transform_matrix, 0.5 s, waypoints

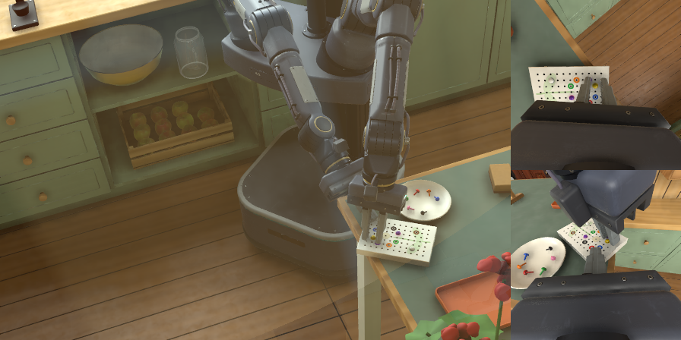R 558 460 809, 42 81 -41, 89 -46 0, 0. L 606 487 811, 30 4 -95, 15 -99 1, 19. Camera 1577 965 2032, -57 -45 -68, -54 84 -10
right matrix: 0.184 0.890 0.418 0.558 0.368 -0.456 0.810 0.460 0.912 0.005 -0.411 0.809; gripper: 0.000
left matrix: 0.943 0.145 0.300 0.606 0.140 -0.989 0.038 0.487 0.302 0.007 -0.953 0.811; gripper: 0.019

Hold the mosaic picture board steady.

right matrix: 0.204 0.893 0.402 0.553 0.403 -0.451 0.796 0.456 0.892 0.000 -0.452 0.787
left matrix: 0.938 0.145 0.315 0.603 0.138 -0.989 0.045 0.493 0.318 0.001 -0.948 0.822; gripper: 0.016
